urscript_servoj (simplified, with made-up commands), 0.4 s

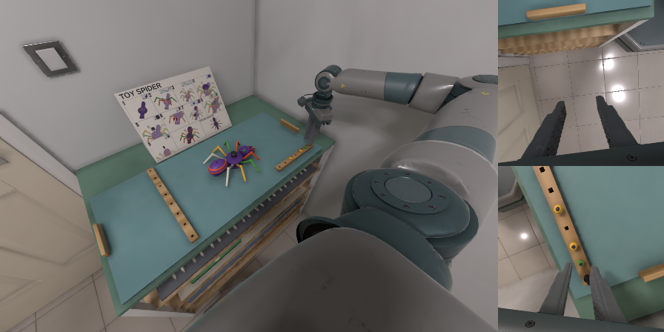R joints 74 94 -81 106 -91 82 -50, 411 -632 878, 0 0 -100, 88 -48 0, 30. L joints 84 65 -81 118 89 -94 -34, 510 362 928, 0 -1 -100, -100 -6 0, 50. Torso joints 666. Base. Head -39 49. Camera 114 -50 1388, 51 -41 -76, -63 -78 0
right: servoj([1.2842, 1.6341, -1.4200, 1.8425, -1.5922, 1.4366, -0.8643])
right: rq_move(196)
left: servoj([1.4609, 1.1328, -1.4127, 2.0644, 1.5601, -1.6382, -0.5861])
left: rq_move(155)
set_torso([0.666])
set_base([0.000, 0.000, 0.0000])
set_head([-0.6816, 0.8553])

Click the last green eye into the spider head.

right: servoj([1.2685, 1.6315, -1.4346, 1.8423, -1.6028, 1.4088, -0.8604])
set_base([0.000, 0.000, 0.0001])
set_head([-0.6794, 0.8555])
